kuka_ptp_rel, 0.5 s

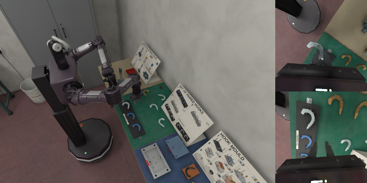R joints 112 38 -121 92 -72 16 -145, 523 -217 125, 0 -1 -100, 95 30 0, 26. L joints 112 -1 -111 103 -65 17 134, 367 -63 119, 0 -1 -100, 86 51 0, 14. Torso joints 704. Base. Camera 209 -1010 1207, 25 62 -74, 93 -38 0

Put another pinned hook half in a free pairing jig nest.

R: PTP_REL {A1 0.22, A2 0.08, A3 0.17, A4 0.63, A5 -0.17, A6 -0.20, A7 0.50}
L: PTP_REL {A1 0.12, A2 0.42, A3 0.18, A4 0.76, A5 0.00, A6 -0.28, A7 0.34}
L: GRIP(0.0)
SET_base({forward 64.8, left -95.0, turn_left -5.54})
